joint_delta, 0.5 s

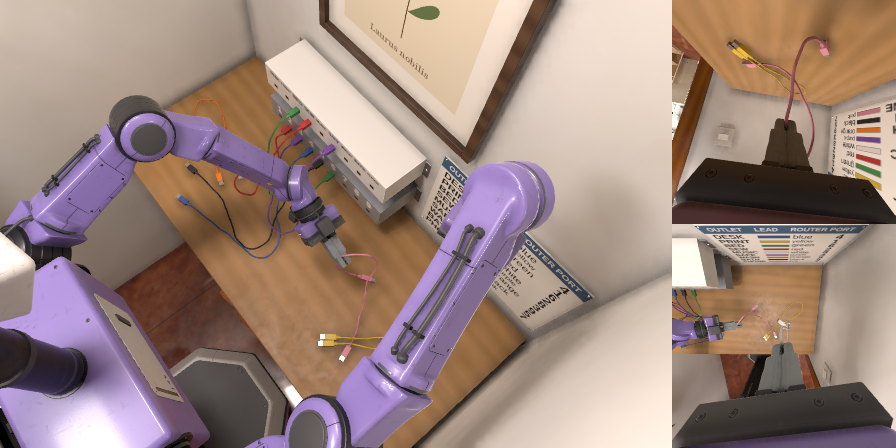R joints 131 17 63 37 2 -145 -116, 595 -234 544, 4 1 -100, 19 -98 0, 4. L joints 116 7 23 85 -139 49 37, 543 -30 177, 1 -84 -54, 100 1 0, 4. Torso joints 831. Base. Camera 290 -302 1220, 26 31 -91, 78 -63 1

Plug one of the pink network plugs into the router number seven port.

R500499500499500500500496 L487565482597505431428496
